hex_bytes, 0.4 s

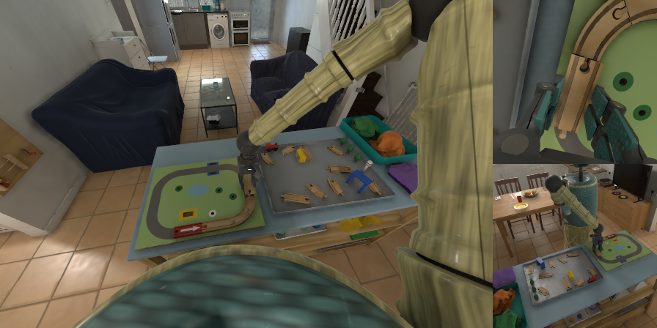R 6 599 443, -1 100 1, -98 -1 -19, 39. Base. Camera 661, 0 74 68, 100 0 0

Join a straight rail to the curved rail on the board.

7FD80B8167F280081CFF5800800800
